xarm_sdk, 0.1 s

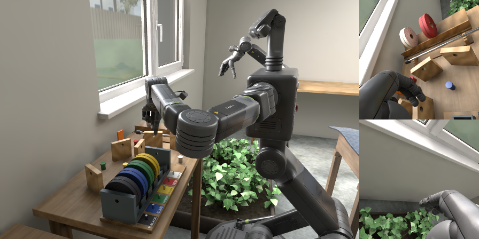R 329 -469 305, 0 0 -100, 91 -42 0, 96, tips 15 -12 123, 21 106 124, 4 106 125, -13 107 122, -28 104 102. L 416 262 174, 6 5 -100, -59 80 0, 35, tips 15 -22 125, 23 -72 126, 6 -72 126, -10 -40 66, -21 -39 60. Base. Camera -74 1033 534, 42 -85 -33, -90 -45 1
right.set_servo_cartesian([329.3, -469.3, 305.3, -179.8, 0.1, 65.2])
right.set_gripper_position(850)
right.move_thumb(14.9, -12.0, 123.1)
right.move_index(21.1, 105.6, 124.2)
right.move_middle(4.0, 106.3, 125.3)
right.move_ring(-12.5, 106.7, 121.6)
right.move_little(-28.1, 104.4, 102.2)
left.set_servo_cartesian([415.8, 262.3, 173.7, 179.7, 4.7, -143.6])
left.set_gripper_position(306)
left.move_thumb(15.0, -22.1, 124.5)
left.move_index(23.4, -71.5, 125.6)
left.move_middle(6.0, -71.7, 125.9)
left.move_ring(-9.7, -40.3, 66.1)
left.move_little(-21.3, -39.2, 59.8)
base.move(0.0, 0.0, 0.0)

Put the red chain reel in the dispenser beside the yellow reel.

right.set_servo_cartesian([329.5, -469.4, 305.1, -179.7, 0.0, 65.2])
left.set_servo_cartesian([434.3, 203.3, 172.9, 180.0, 5.7, -133.1])
left.set_gripper_position(310)
left.move_thumb(15.2, -22.2, 124.5)
left.move_index(23.4, -71.4, 125.6)
left.move_middle(6.0, -71.1, 125.8)
left.move_ring(-9.8, -40.6, 65.7)
left.move_little(-20.9, -39.0, 59.6)
base.move(0.1, -0.1, 0.0)
